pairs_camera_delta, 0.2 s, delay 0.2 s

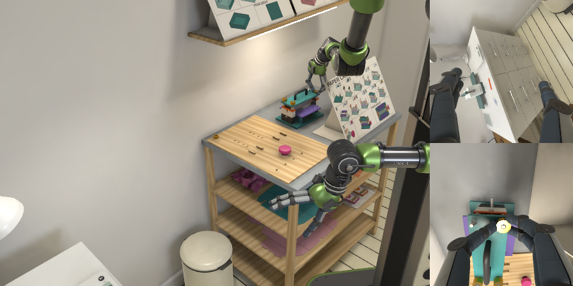R 494 -257 2013, 9 86 49, 74 28 -62, 13, tips 0 -14 144, 12 16 145, -12 16 146. L 214 213 1153, -73 59 35, 69 61 39, 126, tips 0 75 145, 12 -74 147, -12 -74 147. Base. Camera 996, -6 -85 -52

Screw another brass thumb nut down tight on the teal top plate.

R: position x=+1 y=+0 z=+0 rotation rx=+1.3 ry=+15.5 rz=+9.2 grip=-13 thumb thumb_x=+0 thumb_y=+27 thumb_z=-16 index index_x=+0 index_y=-22 index_z=-10 middle middle_x=+0 middle_y=-22 middle_z=-10 | L: position x=+0 y=+0 z=+0 rotation rx=+0.1 ry=+0.0 rz=+0.0 index index_x=+0 index_y=+0 index_z=+0 middle middle_x=+0 middle_y=+0 middle_z=+0 | base forward=+0 left=+0 turn_left=+0.0
